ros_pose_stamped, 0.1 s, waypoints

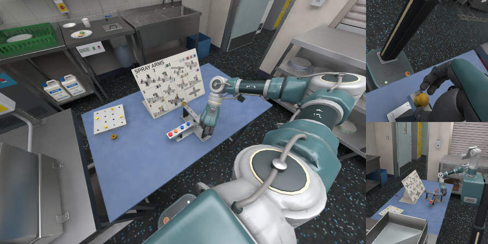R 310 -349 114, 1 0 -100, -56 83 0, 30, tips 15 24 124, 24 69 125, 6 70 125, -10 41 63, -21 40 57. Base. Head -35 54. Camera 112 -48 649, 48 -33 -81, -57 -82 0
pose: {position: {x: 0.3097, y: -0.3490, z: 0.1137}, orientation: {x: -0.294, y: 0.956, z: 0.001, w: 0.004}}
gripper: {position: 0.0300}
thumb: {thumb_x: 0.0147, thumb_y: 0.0242, thumb_z: 0.1245}
index: {index_x: 0.0238, index_y: 0.0687, index_z: 0.1252}
middle: {middle_x: 0.0064, middle_y: 0.0695, middle_z: 0.1255}
ring: {ring_x: -0.0099, ring_y: 0.0406, ring_z: 0.0635}
little: {little_x: -0.0213, little_y: 0.0397, little_z: 0.0572}
base: {forward: 0.0000, left: 0.0000, turn_left: 0.000}
head: {pan: -0.607, tilt: 0.949}

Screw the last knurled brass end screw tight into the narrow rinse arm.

pose: {position: {x: 0.3091, y: -0.3495, z: 0.1139}, orientation: {x: -0.411, y: 0.912, z: 0.001, w: 0.002}}
gripper: {position: 0.0309}
thumb: {thumb_x: 0.0148, thumb_y: 0.0243, thumb_z: 0.1245}
index: {index_x: 0.0236, index_y: 0.0691, index_z: 0.1252}
middle: {middle_x: 0.0065, middle_y: 0.0696, middle_z: 0.1255}
ring: {ring_x: -0.0099, ring_y: 0.0405, ring_z: 0.0646}
little: {little_x: -0.0212, little_y: 0.0396, little_z: 0.0585}
base: {forward: 0.0005, left: -0.0002, turn_left: 0.001}
head: {pan: -0.598, tilt: 0.947}
